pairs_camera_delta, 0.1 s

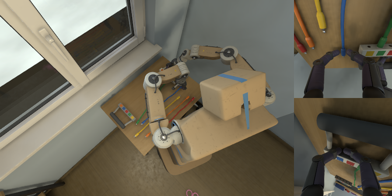R 175 -221 1223, -50 37 78, 66 75 7, 4, tips 0 -12 144, 0 9 144. L 262 -90 1142, 19 23 95, -70 -65 30, 16, tips 0 17 146, 0 -16 146. Base. Camera 1061, -2 -40 -92

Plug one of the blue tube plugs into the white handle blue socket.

R: position x=+0 y=+0 z=+0 rotation rx=-0.1 ry=+0.1 rz=+0.0 grip=-4 thumb thumb_x=+0 thumb_y=+2 thumb_z=-1 index index_x=+0 index_y=-2 index_z=-1 | L: position x=+4 y=+3 z=+18 rotation rx=+0.0 ry=+0.3 rz=+0.8 thumb thumb_x=+0 thumb_y=+1 thumb_z=+0 index index_x=+0 index_y=+0 index_z=+0 | base forward=+0 left=+0 turn_left=+0.0
